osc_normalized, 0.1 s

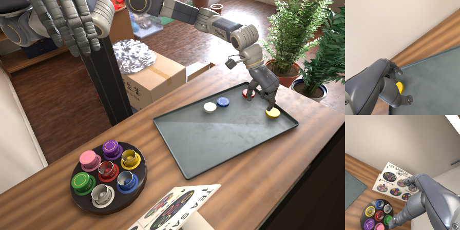R 532 -69 470, 0 0 -100, 100 0 0, 96, tips 15 -12 123, 21 106 124, 4 106 125, -13 107 122, -28 104 102. L 601 407 92, 1 0 -100, -97 -22 -1, 41, tips 15 -9 124, 15 -85 125, 6 -44 75, -10 -40 66, -21 -39 59. Base. Camera 934 -98 624, -62 29 -73, 49 87 -8

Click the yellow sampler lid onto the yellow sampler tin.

[0.000, 0.000, 0.000, 0.000, 0.000, 0.000, -1.00, 0.000, 0.000, 0.000, 0.000, 0.000, 0.000, 0.000, 0.000, 0.000, 0.000, 0.000, 0.000, 0.000, 0.000, 0.000, 0.033, 0.133, -0.049, -0.003, 0.002, 0.044, 0.14, 0.000, 0.000, 0.000, 0.000, 0.000, 0.000, 0.000, 0.000, 0.000, 0.000, 0.000, 0.000, 0.000, 0.000, 0.000, 0.000, 0.000, 0.000]
